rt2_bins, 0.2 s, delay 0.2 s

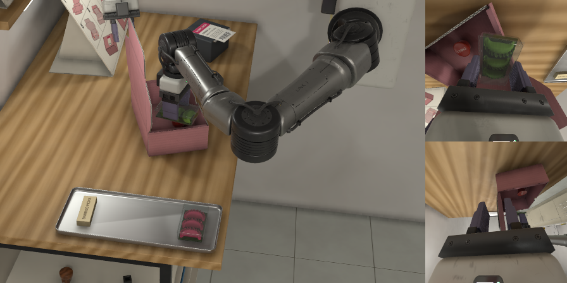R 645 65 173, -20 40 -89, -92 -40 3, 32. L 453 300 126, 0 0 -100, 22 98 0, 58. Base. Camera 201 1727 1123, 9 -79 -60, -99 -15 5

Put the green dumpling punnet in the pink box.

0 128 128 128 128 128 128 168 148 91 125 127 127 174 122 128 128 128
